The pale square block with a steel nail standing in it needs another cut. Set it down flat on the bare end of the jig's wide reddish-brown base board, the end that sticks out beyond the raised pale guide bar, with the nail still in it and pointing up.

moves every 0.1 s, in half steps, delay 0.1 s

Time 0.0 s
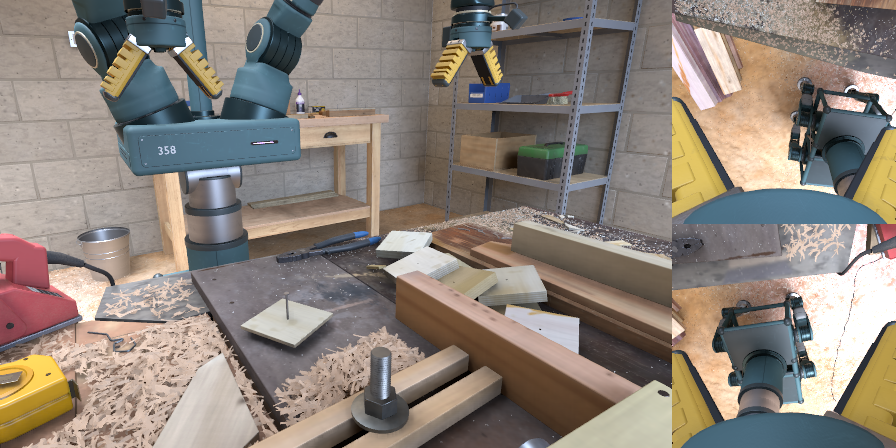C517 R444500397499600500414499449087e397397441 L561497456500600500414500450087e518403513

hold
R506506495498500499500
R516518487495502497486
R531534476489504495500
R545550466483506493475
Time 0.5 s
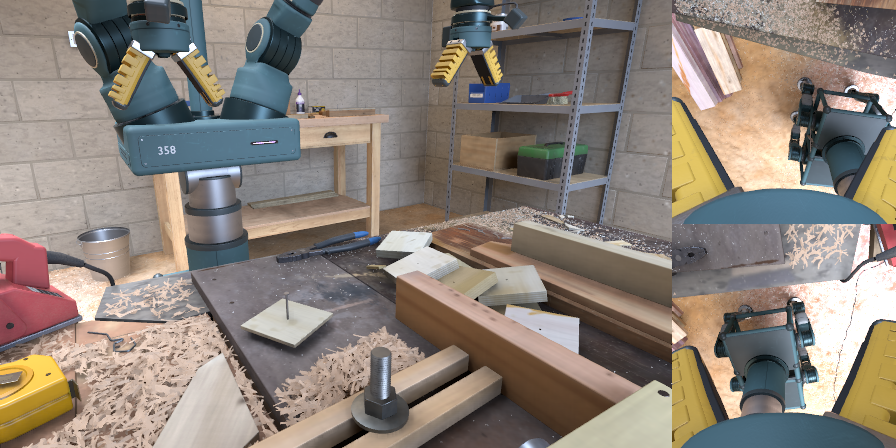C517 R448504395502600496413499450074e401399439 L561497456500600500414500450087e518403513

R557560459480508491500
R562564456478510490478
R563566454476508489500
R561564454476508489487
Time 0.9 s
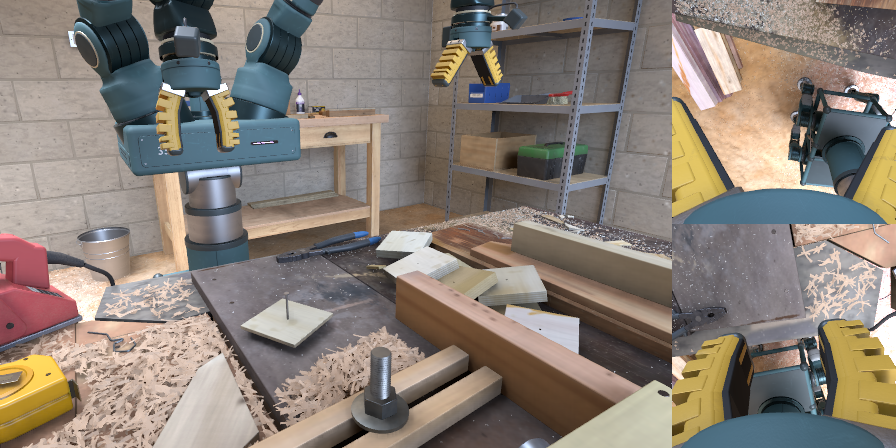C517 R461517385508598481410498456041e416407435 L561497456500600500414500450087e518403513

R560564456476508489500
R562564456476508489500
R561562454478508490500
R557558457479508488500
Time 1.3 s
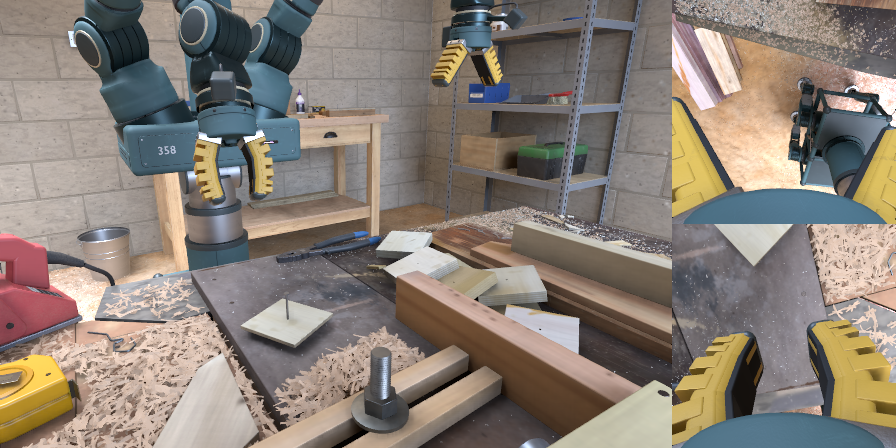C517 R472529377513593467408499461032e429416434 L561497456500600500414500450087e518403513

R544546467482506490500
R532532478487504494500
R516516487492502497500
R506506495497502498500
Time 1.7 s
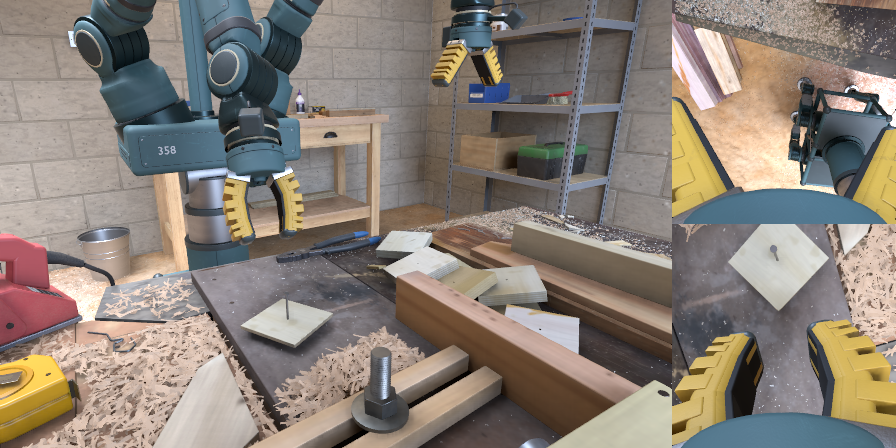C517 R480538371516589457407500464032e444429436 L561497456500600500414500450087e518403513

hold
hold
R499502497
R504510483494500498500
R511520466486500495500
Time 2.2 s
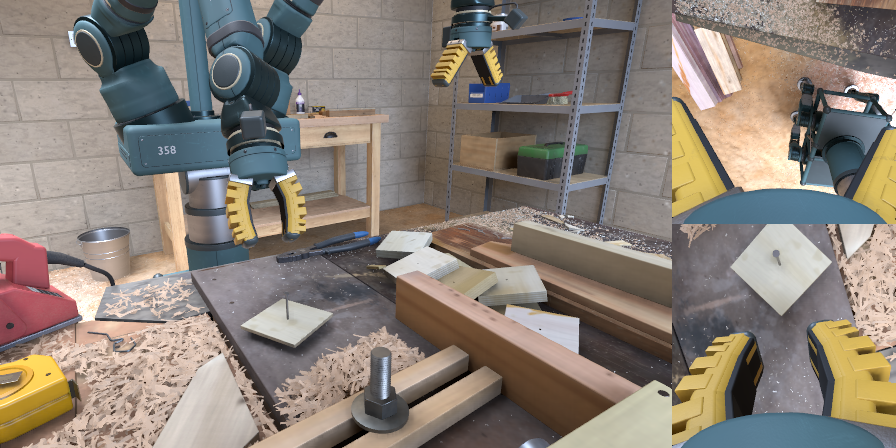C517 R481539370517588456406500465032e445430437 L561497456500600500414500450087e518403513

R520534446477500491500
R525542435471500490494
R524542437471500490500
R521532449477500491492
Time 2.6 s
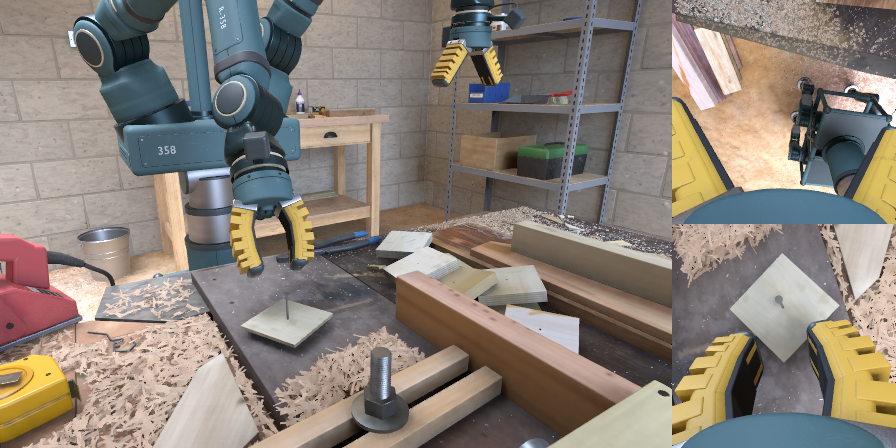C517 R485546359522578442406500465032e456446439 L561497456500600500414500450087e518403513

R513522463483500493500
R509514477489500495500
hold
hold
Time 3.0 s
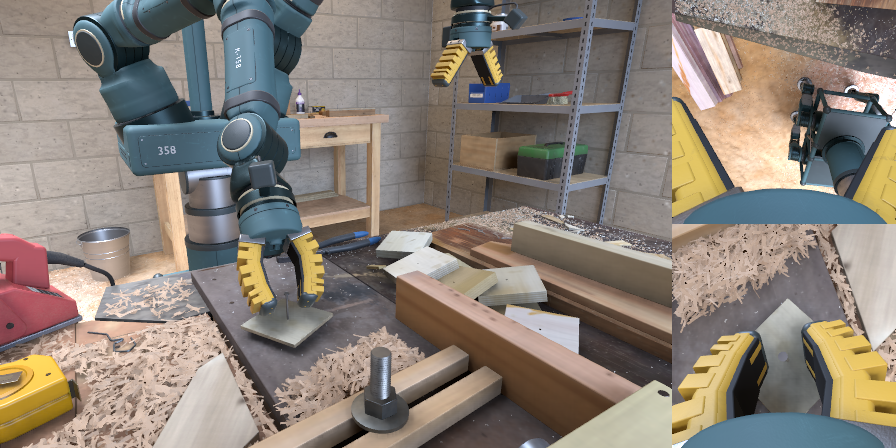C517 R487551352525571434406500465026e459455440 L561497456500600500414500450087e518403513

R500500500
R500500500500500500474
hold
R500500500
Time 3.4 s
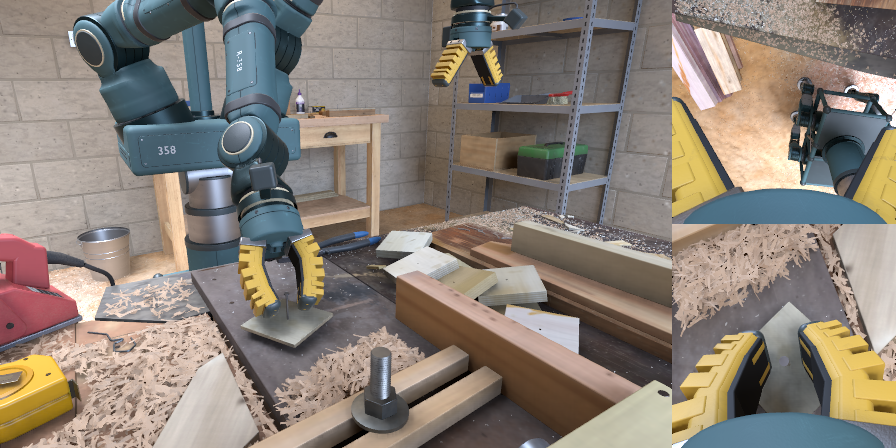C517 R487551352525571434406500465002e459455441 L561497456500600500414500450087e518403513

hold
hold
hold
R500494500
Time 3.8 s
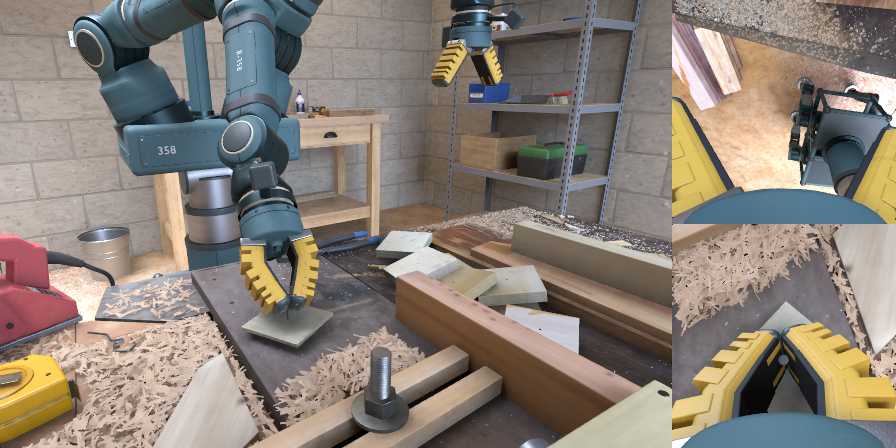C517 R487550352525571434406500465000e459455441 L561497456500600500414500450087e518403513

R500484500
R499466502
R498456506
R497456508
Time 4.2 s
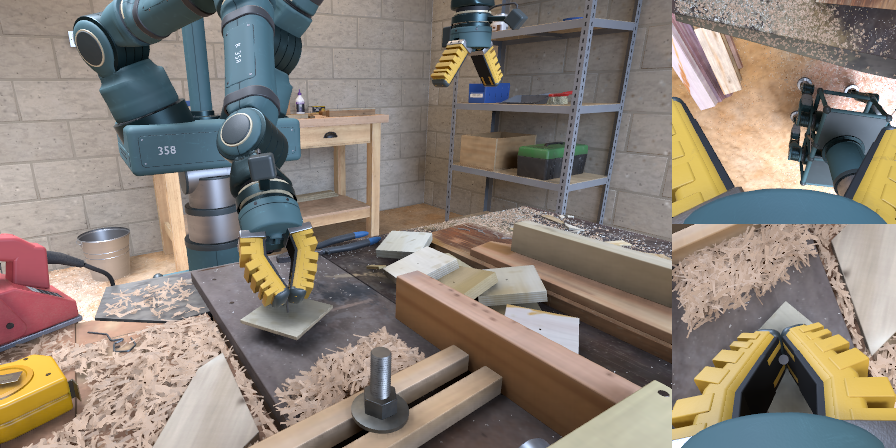C517 R487546352525571434406501465000e458449441 L561497456500600500414500450087e518403513

R497464508
R497478505
hold
hold
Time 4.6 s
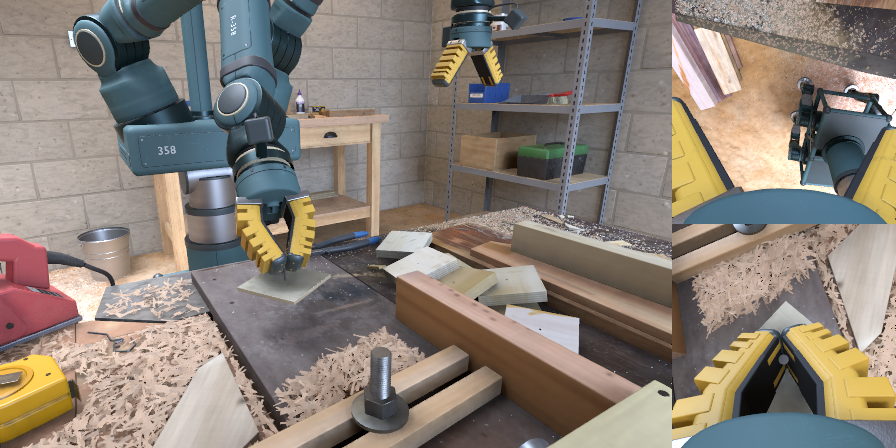C517 R487539354525571434406500465000e457445443 L561497456500600500414500450087e518403513

hold
R512490511
R526480525500498500500
R546474542499486502500
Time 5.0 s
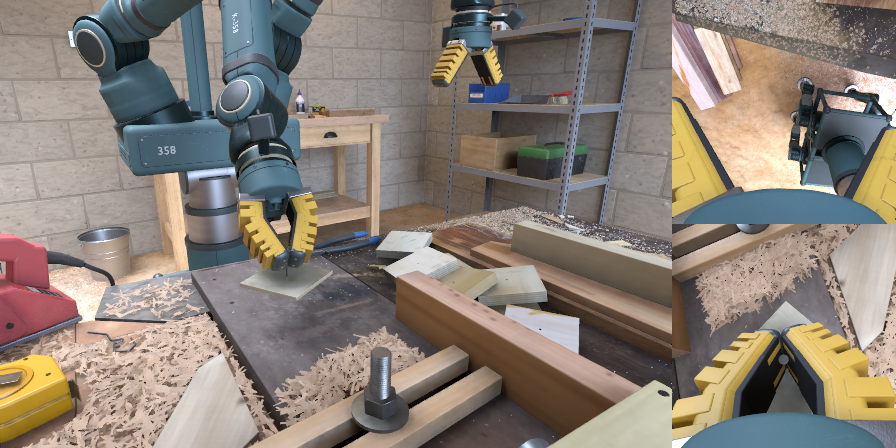C517 R489537356526571434407500464000e458443445 L561497456500600500414500450087e518403513

R562472555499472502500
R571476563500462500500
R569484565501462498500
R569490565501462498500e494480508
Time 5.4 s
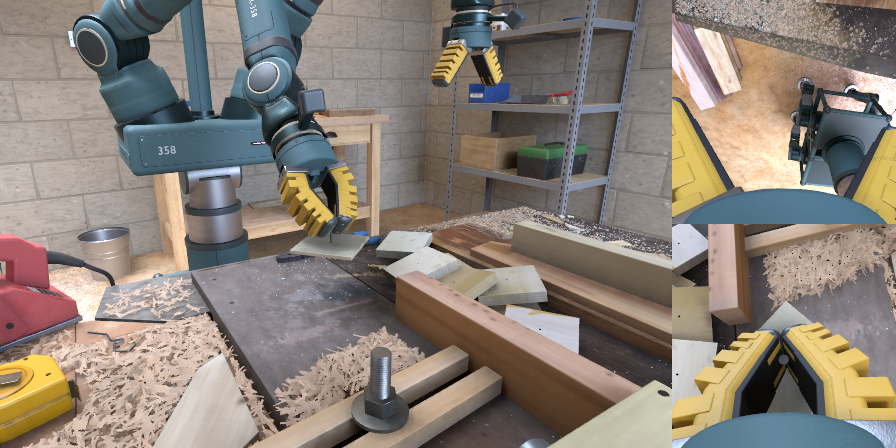C517 R503533369540571442418500443000e458437449 L561497456500600500414500450087e518403513

R569492565500462500500
R571494566500462500500
R569494565500462500500
R569498565500462500500
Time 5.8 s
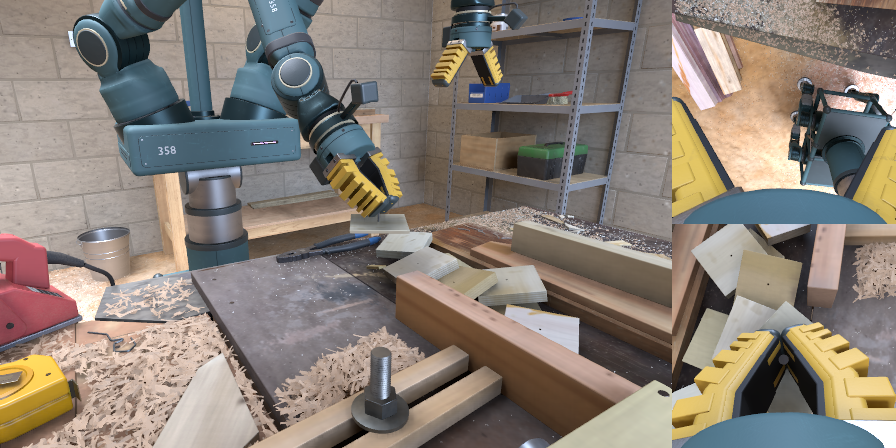C517 R518531383554571455436500423000e457434449 L561497456500600500414500450087e518404513

R569500565500462500500
R571502566501462498500
R571504566503462499500
R571506566502462501500e483522457
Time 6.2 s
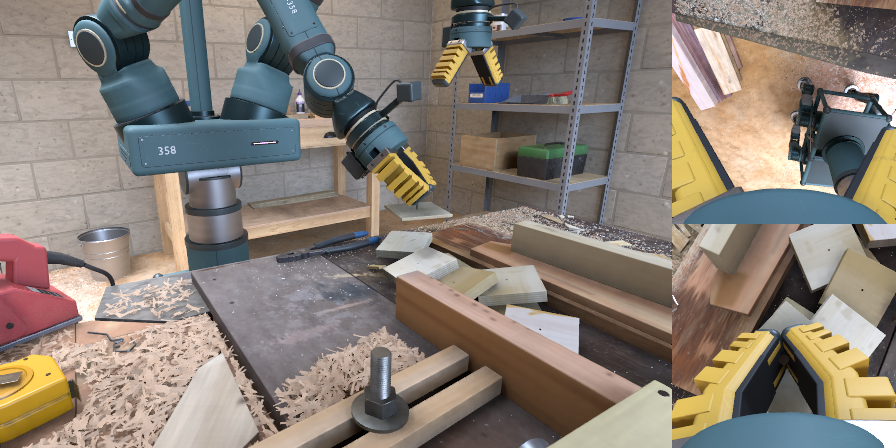C517 R533532397565571472460500408000e454436444 L561497456500600500414500450087e518404513

R568506564500464500500e482532451
R568512564501470498500e489546456
R563520560501480498500e498554467
R552534548500490500500e519554496
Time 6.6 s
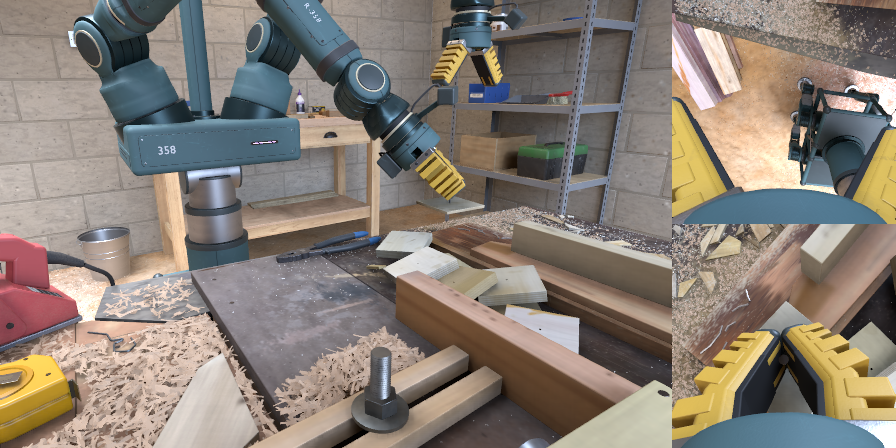C517 R547534410569571486480500402000e452444436 L561497456500600500414500450087e518404513

R533548533500496500500
R521554522
R510548510
R503532502
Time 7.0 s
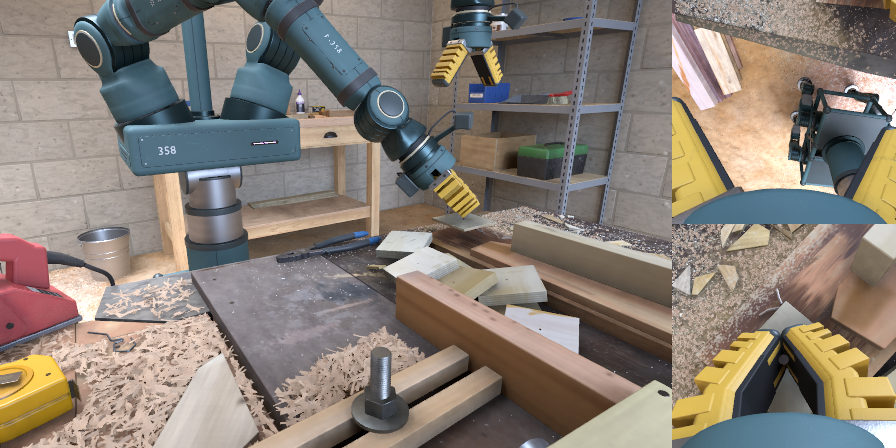C517 R553544415570571488482500402000e458453440 L561497456500600500414500450087e518404513

R500522500
R500510500
hold
hold
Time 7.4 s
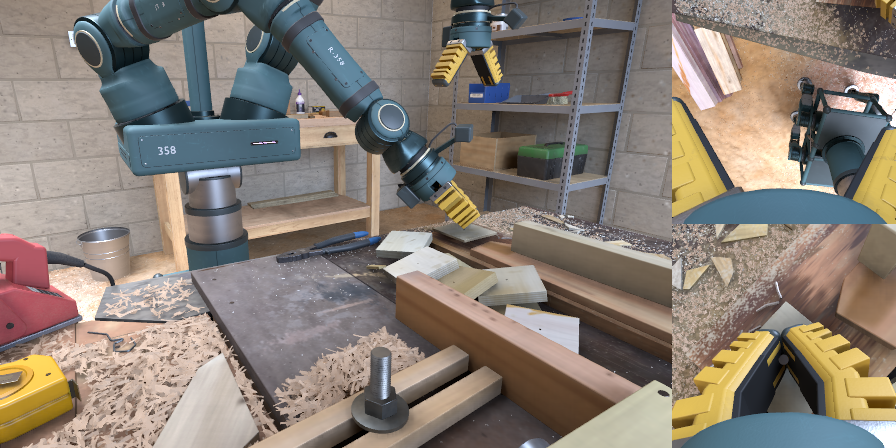C517 R553547415570570487482500402000e460455441 L561497456500600500414500450087e518404513

R498504499500500500518
hold
hold
hold
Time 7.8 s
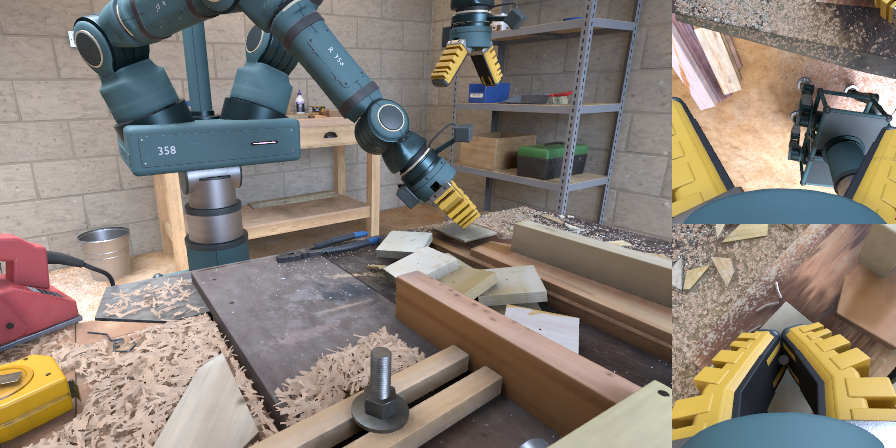C517 R553547415570570487482500402015e460455441 L561497456500600500414500450087e518404513

hold
hold
R499496502499500502513
R491488503501500506500
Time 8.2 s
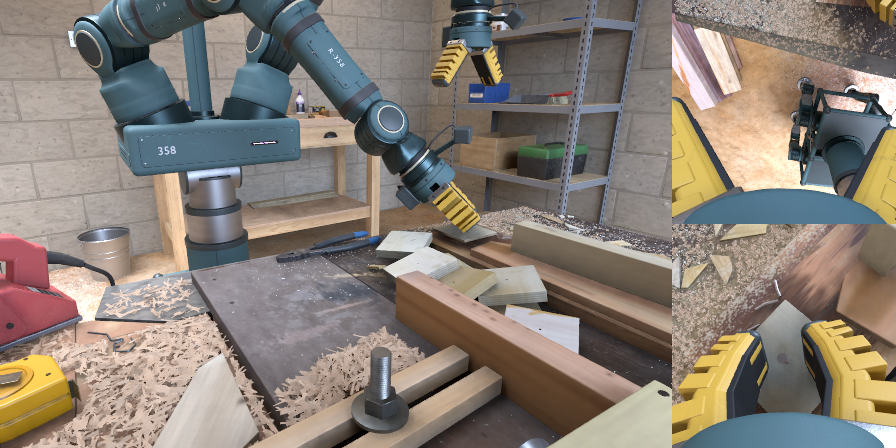C517 R553547415570570487482500402033e460455441 L561497456500600500414500450087e518404513

R478478504502500508533
R461466504503500517500
R447454510505500525529e435460436
R437442510507500529500
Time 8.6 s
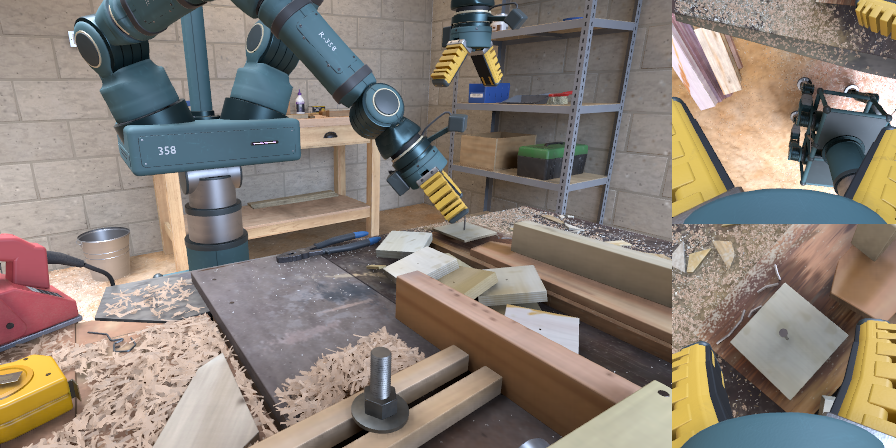C517 R547542416563577488482499402079e455450436 L561497456500600500414500450087e518404513

R433442517507498532500
R439448514506498531500
R454462510506500523500
R472480505504500515500
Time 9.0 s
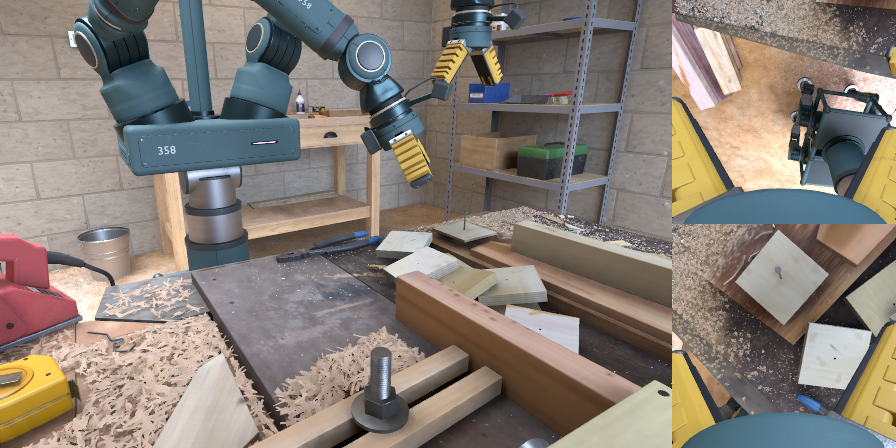C517 R533530419545589492482500402087e441439427 L561497456500600500414500450087e518403513

R489492502
hold
hold
hold
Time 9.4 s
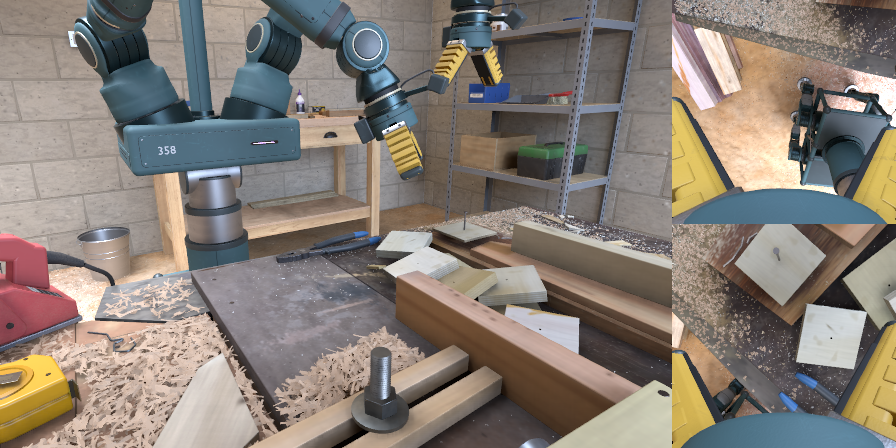C517 R531528419542590492482500402087e440438426 L561497456500600500414500450087e518403513

hold
hold
hold
hold
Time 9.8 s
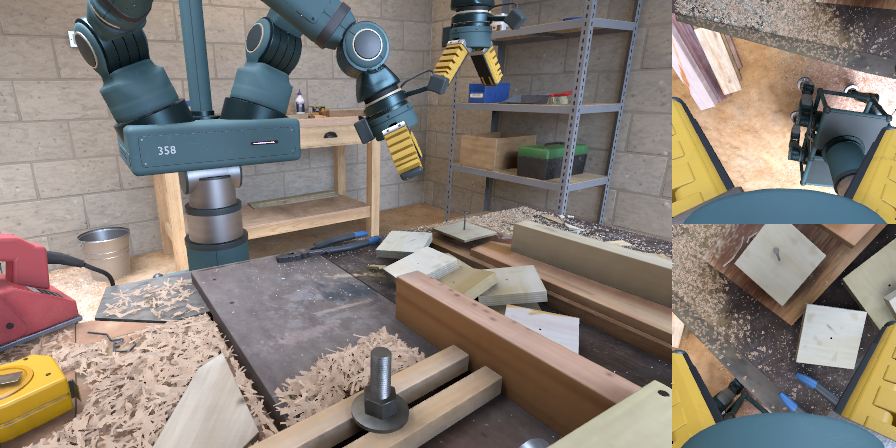C517 R531529419542590492482500402087e440438426 L561497456500600500414500450087e518403513

hold
hold
hold
hold
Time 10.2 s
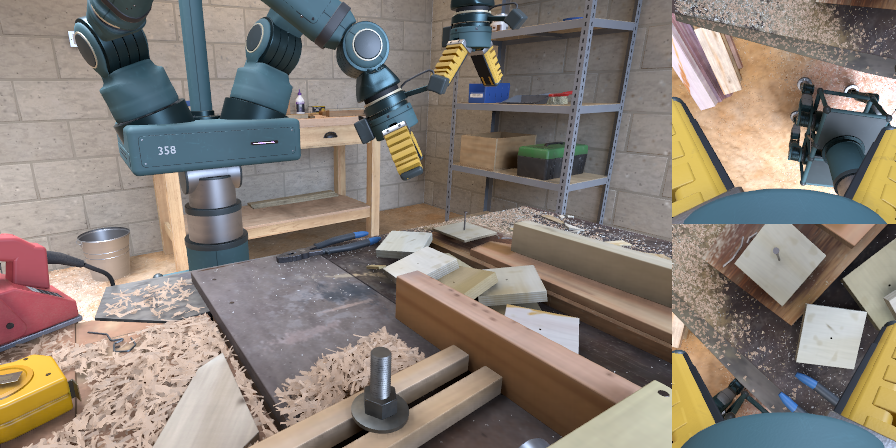C517 R531529419542590492482500402087e440438426 L561497456500600500414500450087e518403513

done
